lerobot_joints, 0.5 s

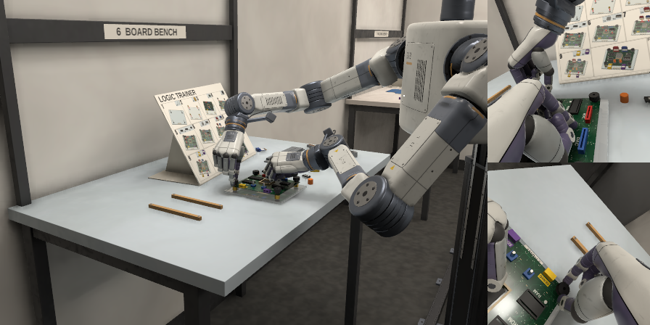R joints 55 42 -63 88 87 -61 -37, 568 -147 40, 0 0 -100, 32 95 0, 5, tips 13 33 124, 16 61 126, 7 45 69, -9 41 62, -22 39 56. L joints 38 8 -84 104 -20 -67 98, 450 -180 30, 31 -51 -80, -92 5 -39, 0, tips 21 -44 81, 17 -51 125, 6 -44 74, -10 -40 66, -22 -39 59. Torso joints 674. Base. Camera 573 1092 433, -3 -96 -27, -100 3 0
{"right_j1.pos": 55.4, "right_j2.pos": 42.4, "right_j3.pos": -62.5, "right_j4.pos": 88.3, "right_j5.pos": 86.7, "right_j6.pos": -60.7, "right_j7.pos": -37.2, "right_grip.pos": 6, "right_thumb_x.pos": 13.0, "right_thumb_y.pos": 32.7, "right_thumb_z.pos": 124.0, "right_index_x.pos": 15.9, "right_index_y.pos": 61.1, "right_index_z.pos": 125.5, "right_middle_x.pos": 6.7, "right_middle_y.pos": 45.1, "right_middle_z.pos": 69.2, "right_ring_x.pos": -9.3, "right_ring_y.pos": 40.7, "right_ring_z.pos": 61.9, "right_little_x.pos": -21.7, "right_little_y.pos": 39.5, "right_little_z.pos": 56.3, "left_j1.pos": 37.8, "left_j2.pos": 8.4, "left_j3.pos": -83.8, "left_j4.pos": 104.2, "left_j5.pos": -20.5, "left_j6.pos": -67.1, "left_j7.pos": 98.3, "left_grip.pos": 0, "left_thumb_x.pos": 21.1, "left_thumb_y.pos": -44.2, "left_thumb_z.pos": 80.5, "left_index_x.pos": 16.7, "left_index_y.pos": -50.6, "left_index_z.pos": 125.3, "left_middle_x.pos": 5.9, "left_middle_y.pos": -43.8, "left_middle_z.pos": 74.4, "left_ring_x.pos": -10.4, "left_ring_y.pos": -40.1, "left_ring_z.pos": 66.5, "left_little_x.pos": -22.3, "left_little_y.pos": -39.0, "left_little_z.pos": 59.3, "t1.pos": 673.8, "forward.pos": 0.0, "left.pos": 0.0, "turn_left.pos": 0.0}

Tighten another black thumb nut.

{"right_j1.pos": 55.4, "right_j2.pos": 42.2, "right_j3.pos": -62.5, "right_j4.pos": 87.7, "right_j5.pos": 87.1, "right_j6.pos": -60.9, "right_j7.pos": -37.6, "right_grip.pos": 13, "right_thumb_x.pos": 5.5, "right_thumb_y.pos": 28.4, "right_thumb_z.pos": 124.0, "right_index_x.pos": 24.0, "right_index_y.pos": 64.4, "right_index_z.pos": 125.6, "right_middle_x.pos": 6.6, "right_middle_y.pos": 45.2, "right_middle_z.pos": 69.3, "right_ring_x.pos": -9.3, "right_ring_y.pos": 40.7, "right_ring_z.pos": 61.9, "right_little_x.pos": -21.6, "right_little_y.pos": 39.5, "right_little_z.pos": 56.4, "left_j1.pos": 37.6, "left_j2.pos": 8.1, "left_j3.pos": -84.1, "left_j4.pos": 101.9, "left_j5.pos": -19.7, "left_j6.pos": -66.2, "left_j7.pos": 98.5, "left_grip.pos": 0, "left_thumb_x.pos": 21.1, "left_thumb_y.pos": -44.3, "left_thumb_z.pos": 80.5, "left_index_x.pos": 14.8, "left_index_y.pos": -55.5, "left_index_z.pos": 126.2, "left_middle_x.pos": 5.9, "left_middle_y.pos": -43.9, "left_middle_z.pos": 74.5, "left_ring_x.pos": -10.4, "left_ring_y.pos": -40.1, "left_ring_z.pos": 66.4, "left_little_x.pos": -22.3, "left_little_y.pos": -39.0, "left_little_z.pos": 59.2, "t1.pos": 673.0, "forward.pos": 0.0, "left.pos": 0.0, "turn_left.pos": 0.0}
